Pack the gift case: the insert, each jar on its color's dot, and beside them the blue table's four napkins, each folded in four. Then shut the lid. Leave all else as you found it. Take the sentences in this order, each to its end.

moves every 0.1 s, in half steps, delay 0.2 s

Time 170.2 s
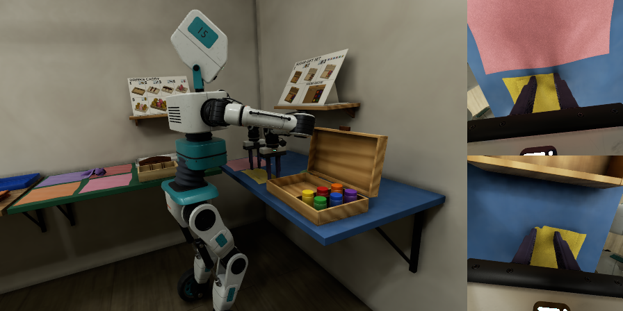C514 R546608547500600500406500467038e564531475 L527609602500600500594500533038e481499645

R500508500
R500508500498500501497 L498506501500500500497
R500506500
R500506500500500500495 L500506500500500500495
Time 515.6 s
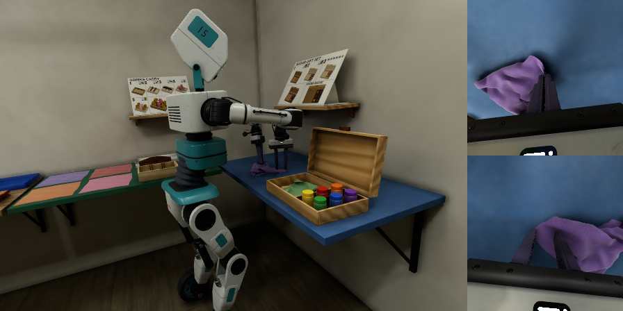C514 R563607584500600500400500496038e563528510 L538605616510597476540518590002e467508657

R500504500
R500504500
R500506500
R500506500500500500497
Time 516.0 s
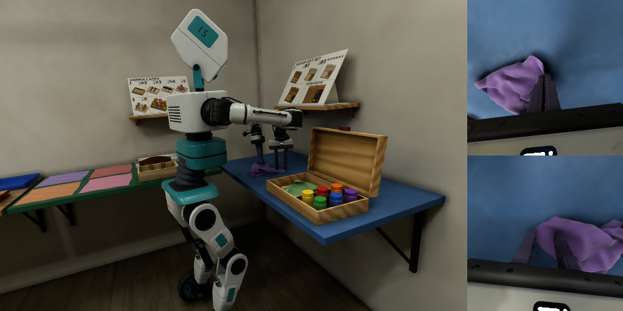C514 R563608584500600500400500495038e563528510 L538605616510597476540518590002e467508657

R500506500500500500508
R500506500
R500506500
hold
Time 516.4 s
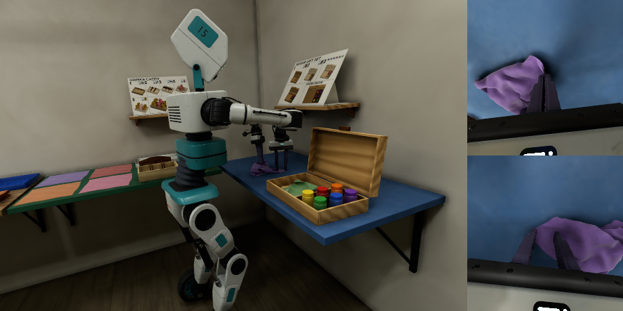C514 R563609584500600500400500496038e562529510 L538605616510597476540518590002e467508657

R499506498500500500504
hold
hold
hold
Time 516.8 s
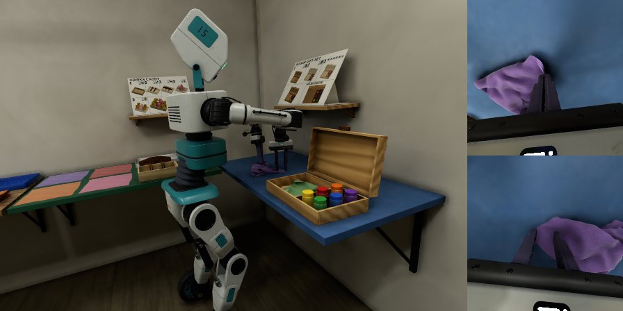C514 R563609584500600500400500496037e562529510 L538605616510597476540518590002e467508657

R500506500500500500496
hold
R499506498498500501496
hold
